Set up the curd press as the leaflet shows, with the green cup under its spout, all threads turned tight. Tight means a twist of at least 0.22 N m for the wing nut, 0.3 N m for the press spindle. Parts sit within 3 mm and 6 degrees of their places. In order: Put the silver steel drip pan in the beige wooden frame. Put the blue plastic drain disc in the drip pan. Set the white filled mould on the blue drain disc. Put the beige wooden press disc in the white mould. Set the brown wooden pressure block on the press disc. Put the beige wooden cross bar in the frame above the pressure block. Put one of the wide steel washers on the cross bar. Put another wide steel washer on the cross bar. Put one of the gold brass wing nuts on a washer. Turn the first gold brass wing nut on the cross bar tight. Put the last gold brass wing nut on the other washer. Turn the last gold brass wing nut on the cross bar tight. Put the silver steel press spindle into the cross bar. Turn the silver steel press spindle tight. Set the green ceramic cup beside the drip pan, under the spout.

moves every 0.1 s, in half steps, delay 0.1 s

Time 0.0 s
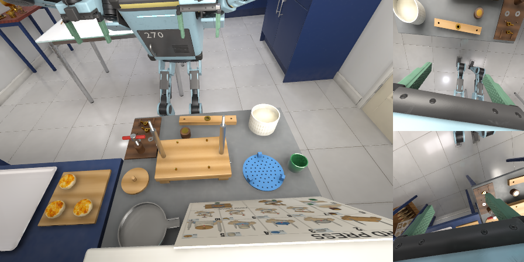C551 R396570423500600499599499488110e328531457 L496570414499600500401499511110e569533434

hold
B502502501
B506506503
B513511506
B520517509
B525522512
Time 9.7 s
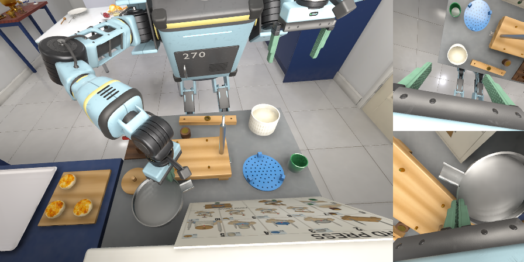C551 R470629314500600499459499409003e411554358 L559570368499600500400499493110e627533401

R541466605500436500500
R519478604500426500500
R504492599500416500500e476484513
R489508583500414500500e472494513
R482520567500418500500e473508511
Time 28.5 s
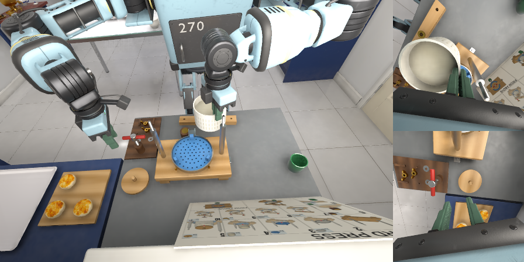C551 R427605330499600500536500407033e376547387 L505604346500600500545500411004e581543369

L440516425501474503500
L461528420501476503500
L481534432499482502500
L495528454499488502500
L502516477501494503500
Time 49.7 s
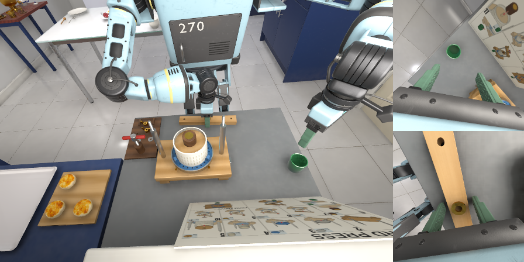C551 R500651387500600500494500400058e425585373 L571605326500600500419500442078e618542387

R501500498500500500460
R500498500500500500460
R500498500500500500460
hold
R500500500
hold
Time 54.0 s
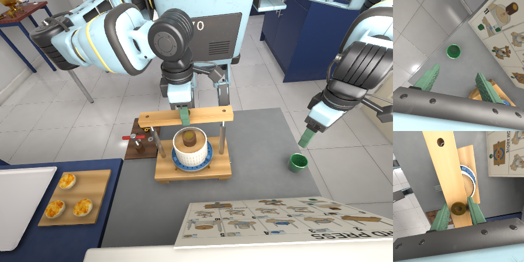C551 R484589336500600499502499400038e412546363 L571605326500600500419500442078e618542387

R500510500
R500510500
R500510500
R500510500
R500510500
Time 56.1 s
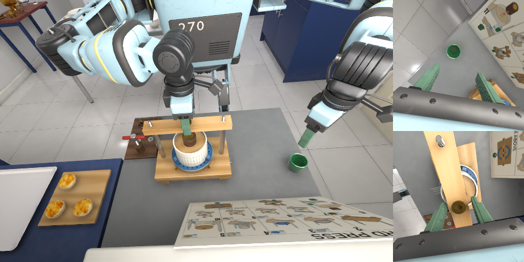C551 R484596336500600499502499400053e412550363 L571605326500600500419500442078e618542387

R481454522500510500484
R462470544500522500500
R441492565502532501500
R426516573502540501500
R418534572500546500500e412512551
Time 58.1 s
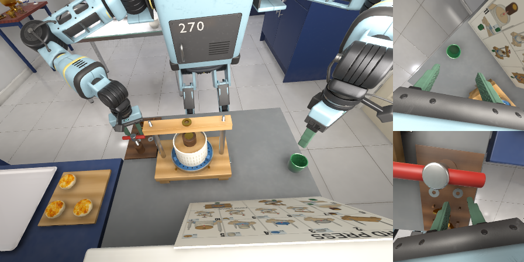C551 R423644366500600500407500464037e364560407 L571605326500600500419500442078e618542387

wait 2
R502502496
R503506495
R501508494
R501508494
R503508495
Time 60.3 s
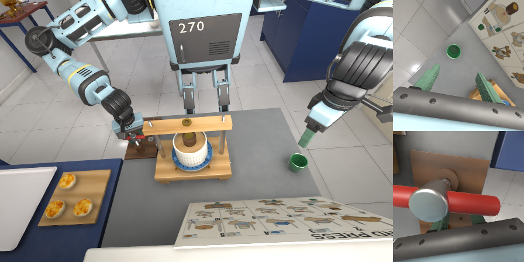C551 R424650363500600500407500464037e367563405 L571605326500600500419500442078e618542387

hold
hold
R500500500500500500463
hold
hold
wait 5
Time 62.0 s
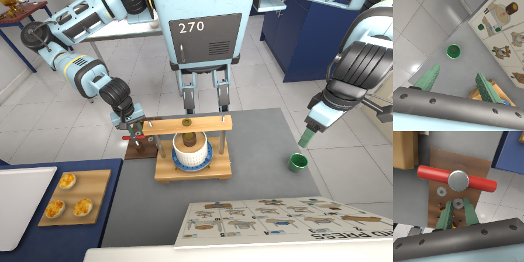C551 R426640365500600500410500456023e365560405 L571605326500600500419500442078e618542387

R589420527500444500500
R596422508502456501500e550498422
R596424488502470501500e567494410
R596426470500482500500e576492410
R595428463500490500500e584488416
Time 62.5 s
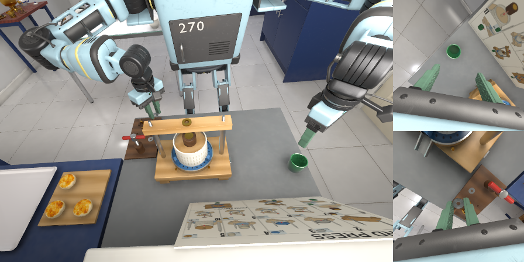C551 R450618369500600500437500422023e376559389 L571605326500600500419500442078e618542387

R595428458500494500500e590480421
R596428457500494500500
R596434455500494500500
R599436449498494499500
R599444445498494499500
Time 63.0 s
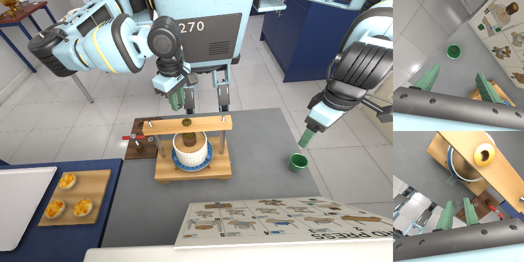C551 R479597356500600500444500417023e401553368 L571605326500600500419500442078e618542387

R599454440498492499500
R599468436498490499500
R594482436498492499500
R576494447498494499500
R550502464498494499500
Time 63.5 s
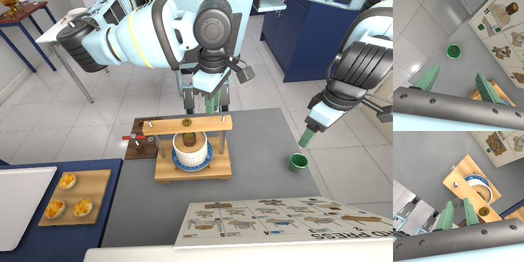C551 R505587340499600500450500413023e429546359 L571605326500600500419500442078e618542387

R525504481
hold
hold
hold
hold
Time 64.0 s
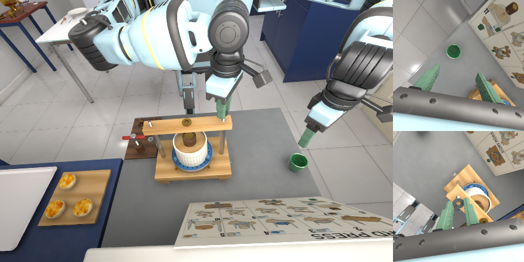C551 R510587337500600499452499412023e437545359 L571605326500600500419500442078e618542387

R500504500
R502510501
R501512498
R501510498
R502506501
hold
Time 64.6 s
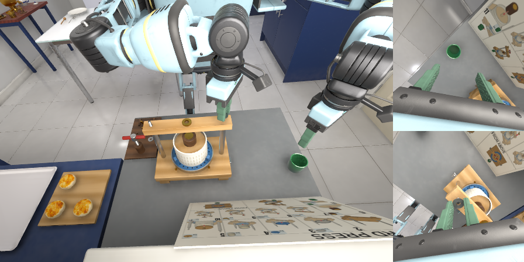C551 R510589337500600499452499412023e437546359 L571605326500600500419500442078e618542387

R501502503
R499502502
R497502501
R498502499
hold
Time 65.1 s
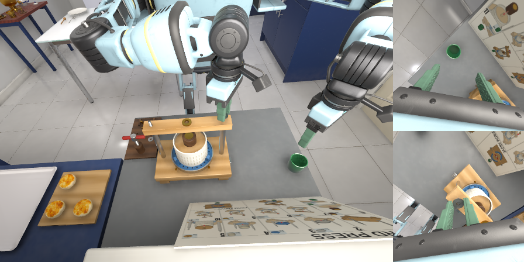C551 R510590337500600499452499412023e437546359 L571605326500600500419500442078e618542387

R503502499
R503504499
R500508500
R499508502
R500510500
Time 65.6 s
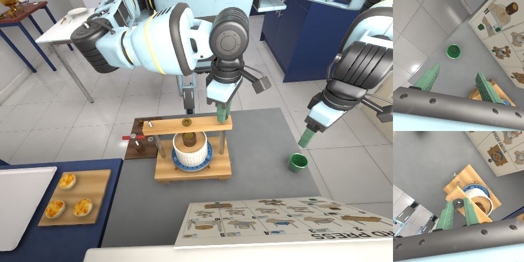C551 R510591337500600499452499412023e437547359 L571605326500600500419500442078e618542387

R500508500
R500508500
R500508500
R500510500501500498513
hold
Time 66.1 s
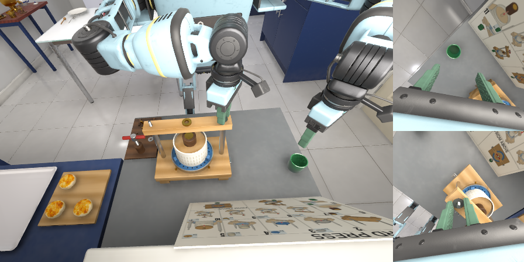C551 R510593337500600499452499412023e437548359 L571605326500600500419500442078e618542387

hold
hold
hold
hold
R500476500
R497454501
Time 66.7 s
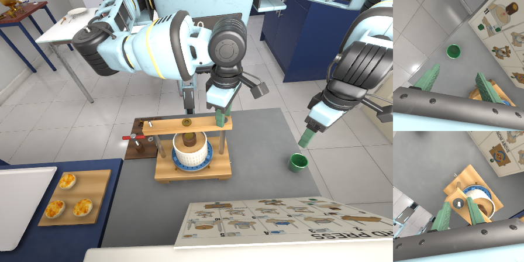C551 R510594337500600500452500412036e437549359 L571605326500600500419500442078e618542387

R486452511497506501500
R470468526499514502500
R446492545500524500500e438490504
R425520562500534500500e409490510
R412544569502540501500e401508518
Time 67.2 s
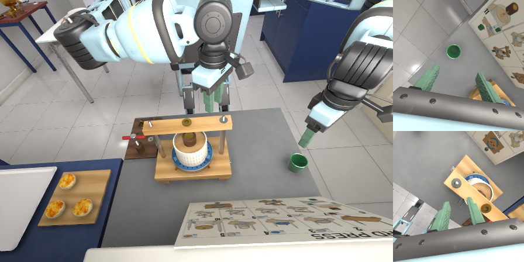C551 R501586344500600498440499420036e429544359 L572605326500600500419500442078e618542387

R408556569502540501500
R407564567503540499500
R407568562503540499500
R407572560502538501500
R409572557502538501500
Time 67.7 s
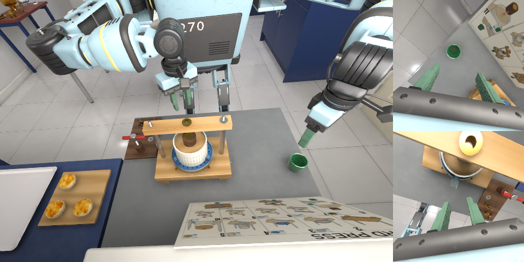C551 R476602362501600499415500448036e402551367 L571605326500600500419500442078e618542387

R410576550502536501500
R410582542502532501500
R411588524502528501500
R413592506500522500500
R421594485500514500500
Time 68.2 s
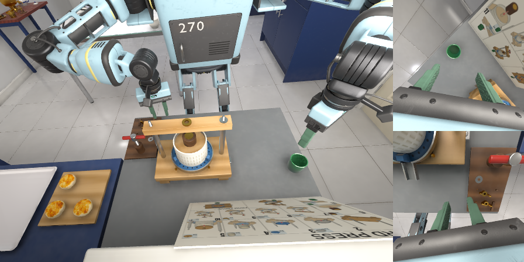C551 R452625372500600500403500476036e379560387 L571605326500600500419500442078e618542387

R432590470500508500500
R449572467
R466548473
R484524483
hold
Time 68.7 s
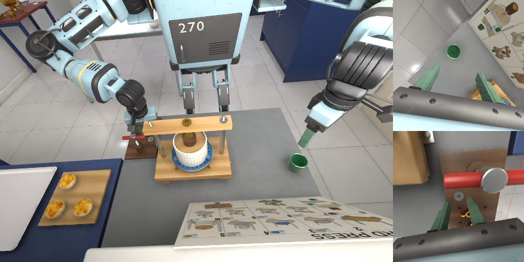C551 R438644366500600500402500481036e371564397 L571605326500600500419500442078e618542387

hold
hold
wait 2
R500504500
R500510500500498500500
R500512500
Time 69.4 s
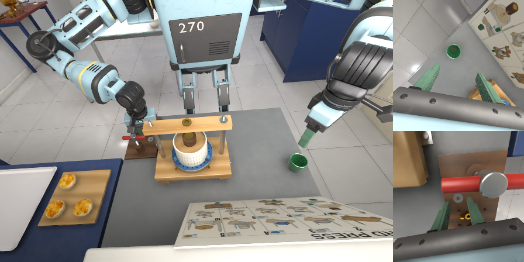C551 R437645365500600500402500481036e372564397 L571605326500600500419500442078e618542387

R502512501
R502512501
R500512500
R500510500
R500510500
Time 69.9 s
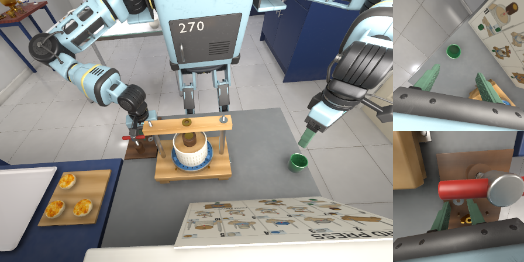C551 R437648365500600500402500480036e372566397 L571605326500600500419500442078e618542387

R500510500
R500508500
R500506500
R500500500
hold
hold
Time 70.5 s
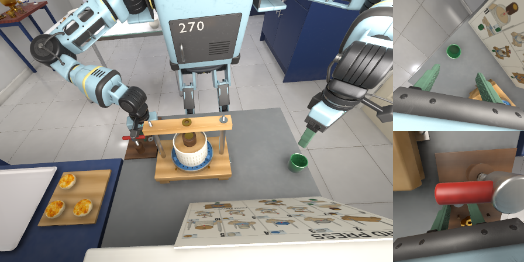C551 R437650365500600500402500480036e373567397 L571605326500600500419500442078e618542387

hold
hold
hold
R500500500500500500464
hold
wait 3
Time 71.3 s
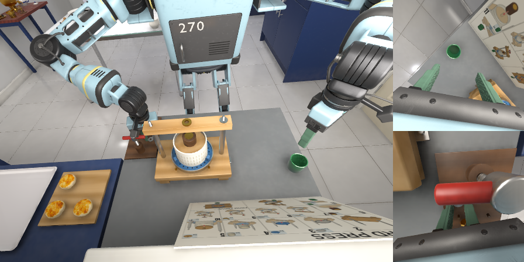C551 R437650365500600500402500480022e373567397 L571605326500600500419500442078e618542387

hold
R500476500
R503448499500502500500
R511416492500508500500
R518394484500512500500
R524386476502510501500
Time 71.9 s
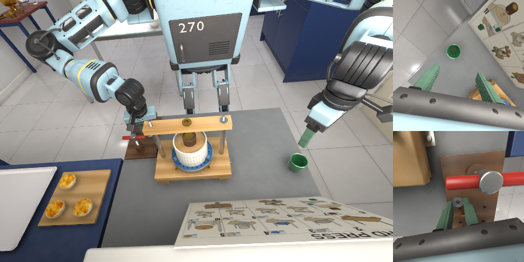C551 R438642365500600500402500482022e371563397 L571605326500600500419500442078e618542387

R528386469502506501500e515460463
R533386463
R533386458499498502500
R537390455499494502500
R540398448500492500500
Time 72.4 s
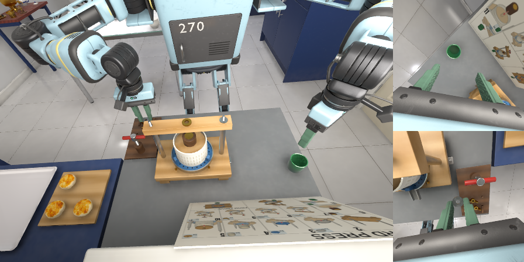C551 R446607356500600499401500487022e376553388 L571605326500600500419500442078e618542387

R541416437500492500500
R537436431500494500500e551468453
R532466438500496500500
R522490448
R511502472498498499500
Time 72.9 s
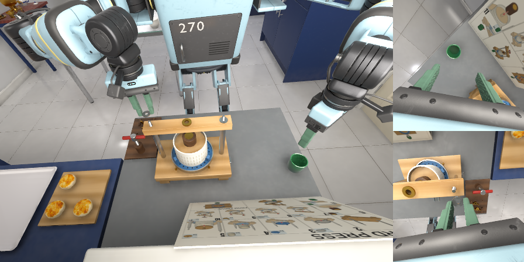C551 R456587340500600500402500481022e388545375 L571605325500600500419500442078e618542387

R502502490
hold
hold
hold
R499504502
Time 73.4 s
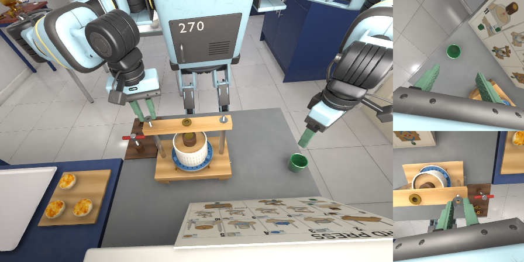C551 R457587336500600499402500480022e391545373 L571605326500600500419500442078e618542387

R499510502
R500512500
R501510498
R502506501
hold
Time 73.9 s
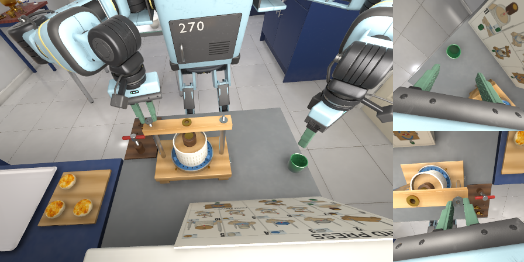C551 R458590336500600499402500480022e390546373 L571605326500600500419500442078e618542387

R501502503
R499502502
hold
R498502499
R501502498
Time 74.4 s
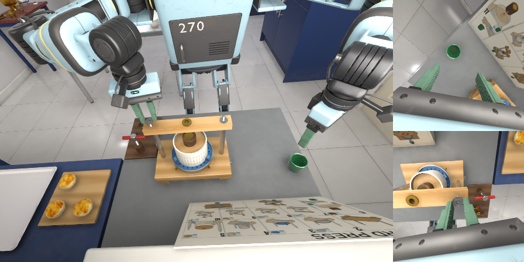C551 R457590337500600499402500480022e390546374 L571605326500600500419500442078e618542387

hold
R502504501
R500508500
R500510500
R500508500
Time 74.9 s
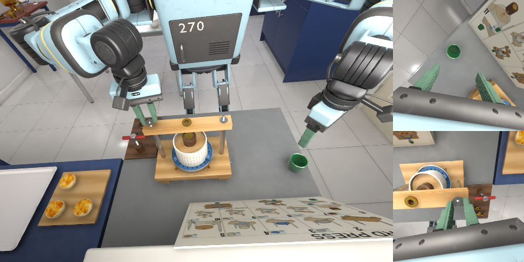C551 R458591337500600499402500480022e390547374 L571605326500600500419500442078e618542387

R500508500
R500510500
R500510500
R500508500500500500514
R500504500
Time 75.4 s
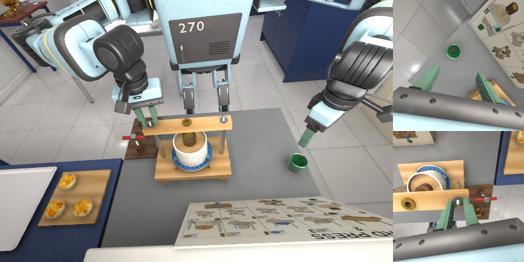C551 R458594336500600499402500480022e390548374 L571605326500600500419500442078e618542387

hold
hold
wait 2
R500478500
R498456504
R493458514500502500500
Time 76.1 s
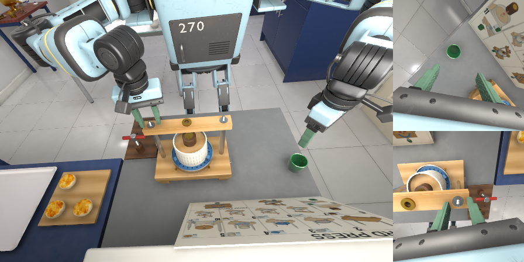C551 R457593337500600499402500480036e390548374 L571605326500600500419500442078e618542387

R484482530500504500524
R472516551500508500500
R461550570502512501500
R454574580502516501500
R451586581500518500500e441526565
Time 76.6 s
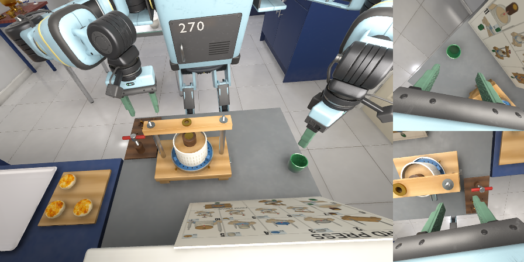C551 R452592347500600499401500486060e382548380 L571605326500600500419500442078e618542387

R452592579500518500500e443524568
R454594578500518500500e451524567
R454596578503516499500
R455594576503516499500
R454592574500518500500
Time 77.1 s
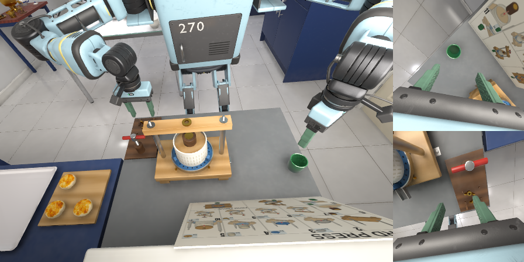C551 R439618369500600500400500503060e368555398 L571605326500600500419500442078e618542387

R457588573500518500500
R466568557500514500500
R478546538500508500500
R487524518500504500500
hold
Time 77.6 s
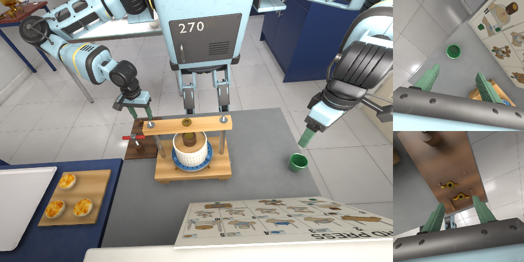C551 R429638385500600500401500516060e361558413 L571605326500600500419500442078e618542387

hold
R500500500
R500502500
R500514500500506500500
R498528499500510500500
R498534499500508500500
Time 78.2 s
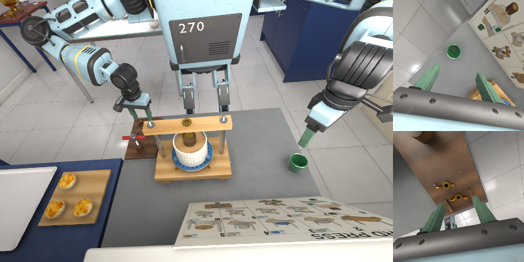C551 R428641386500600500402500520060e361558413 L571605326500600500419500442078e618542387

R500532500
R500520500
R500510500
hold
hold
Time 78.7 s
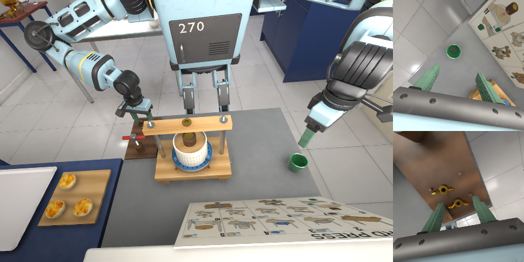C551 R428647386500600500403500522060e362561413 L571605326500600500419500442078e618542387

R500500500500500500460
R500500500500500500460
R500500500500500500460
R500498500500500500460
R500498500500500500490
R500500500500500500490
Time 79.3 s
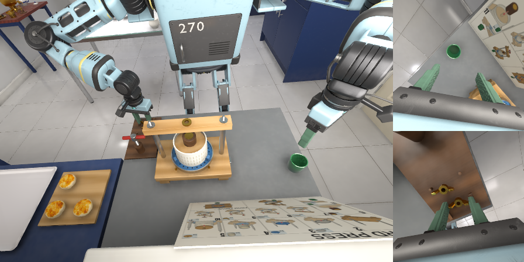C551 R428647386500600500403500522043e362561413 L571605326500600500419500442078e618542387

R500500500500500500490
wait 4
R501476498
R507450494500496500500e497478496
R526430483500482500500e507480477
R549422470502468501500
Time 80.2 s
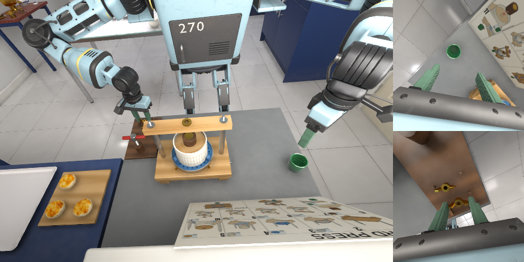C551 R429642385500600500402500521043e362559413 L571605326500600500419500442078e618542387

R571422458502456501500
R583424451500446500500
R587426451500442500500
R588428453500442500500e574488404
R590428454500442500500e579478407
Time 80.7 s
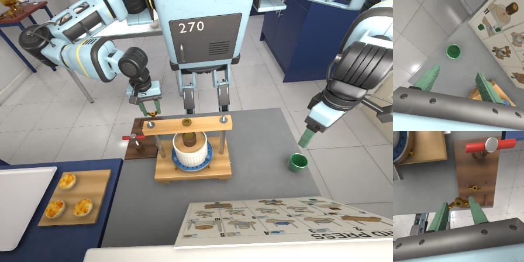C551 R448621374500600500402500479043e373559393 L571605326500600500419500442078e618542387

R592428455500442500500
R593430453500442500500
R594430451498442499500
R594436451501440498500
R594440447501440498500
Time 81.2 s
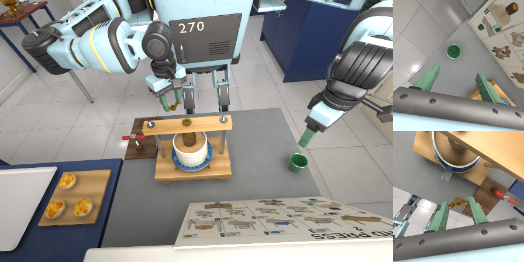C551 R473601362499600499429499430043e397552370 L571605326500600500419500442078e618542387

R594444440499440497500
R596452437498440499500
R595464434498440499500
R591476434498444499500
R570488445499456497500
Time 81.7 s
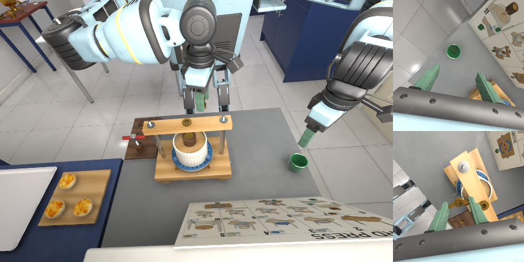C551 R499587346499600500478500402043e424544360 L571605326500600500419500442078e618542387

R547496460499470497500
R523502480498486499500
hold
hold
hold
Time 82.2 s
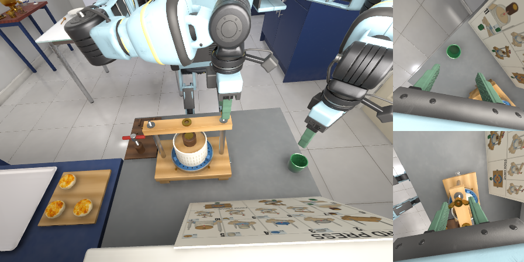C551 R510585337500600500502500400043e437542359 L571605326500600500419500442078e618542387

hold
hold
R500502500
R501506498
R501510498
R500512500
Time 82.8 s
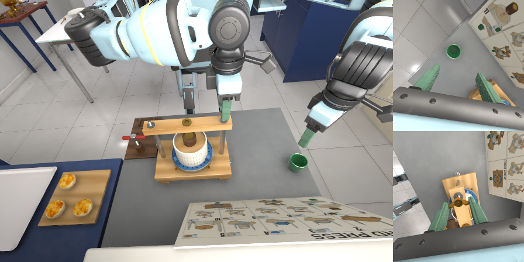C551 R510586337500600499502499400043e437542359 L571605326500600500419500442078e618542387

R500512500
R500510500
R500510500
R500512500
R500508500
